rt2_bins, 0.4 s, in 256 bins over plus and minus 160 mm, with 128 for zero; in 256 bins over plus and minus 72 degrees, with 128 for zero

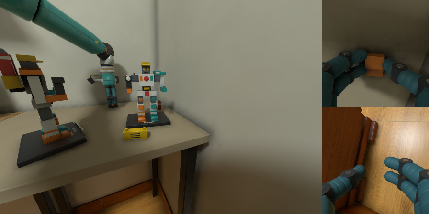R -127 -243 275, -62 -1 -78, 52 74 -42, 25, tips 0 -22 145, 12 21 147, -12 21 147. L 607 399 796, 0 0 -100, 72 69 0, 20, tips 0 18 144, 12 -19 146, -12 -19 146. Base. Head 16 17. Camera 183 26 938, 92 27 -29, 28 -96 0

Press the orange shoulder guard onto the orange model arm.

0 128 128 128 128 128 128 203 128 128 128 128 128 128 128 128 128 128 128 138 128 128 127 245 128 128 128 128 128 128 128 128 128 128 128 128 128 128
